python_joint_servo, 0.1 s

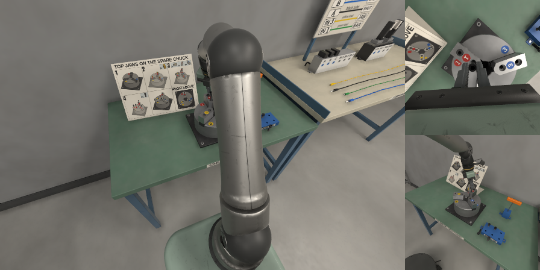R joints 8 30 -7 87 -6 51 36, 629 -163 998, 18 -19 -96, -71 -70 0, 16. Torso joints 479. Camera 4 123 1486, 60 -23 -77, -36 -93 0
arm.servo_j([0.133, 0.524, -0.120, 1.513, -0.106, 0.886, 0.624])
arm.gripper.move(0.016)
torso.move(0.479)

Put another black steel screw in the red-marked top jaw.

arm.servo_j([0.134, 0.525, -0.119, 1.516, -0.105, 0.880, 0.623])
arm.gripper.move(0.000)
